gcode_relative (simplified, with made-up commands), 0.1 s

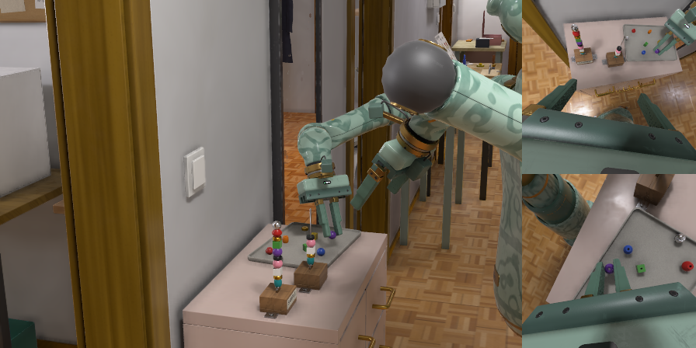R 476 -251 46, -23 41 -89, 87 49 0, 17. L 375 40 223, 48 -30 -83, -53 -85 0, 110. Camera 362 1358 617, 16 -95 -26, -99 -16 -2

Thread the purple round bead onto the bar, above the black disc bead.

T1 G91 G1 X1.4 Y9.8 Z19.4 A0.0 B-0.1 C-3.6 S12.4
